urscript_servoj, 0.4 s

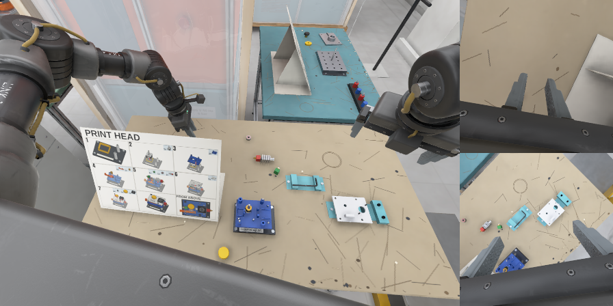R joints 139 19 -118 139 -71 10 43, 431 -218 1260, 35 -23 -91, -38 -92 8, 110. L joints 91 36 -123 82 -45 11 -115, 590 288 969, 7 -23 -97, -96 -28 -1, 30. Torso joints 891. Base. Head 14 55. Camera 120 19 1576, 55 14 -82, 25 -97 0
servoj([2.4214, 0.3303, -2.0563, 2.4294, -1.2355, 0.1716, 0.7458]) # right
rq_move(1) # right
servoj([1.5892, 0.6223, -2.1460, 1.4237, -0.7857, 0.1951, -2.0033]) # left
rq_move(186) # left
set_torso([0.891])
set_base([0.000, 0.000, 0.0000])
set_head([0.2512, 0.9615])

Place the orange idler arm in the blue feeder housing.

servoj([2.4214, 0.3298, -2.0564, 2.4284, -1.2359, 0.1723, 0.7452]) # right
servoj([1.5601, 0.7365, -2.2317, 1.2295, -0.7458, 0.3761, -2.3107]) # left
set_base([0.000, 0.000, -0.0002])
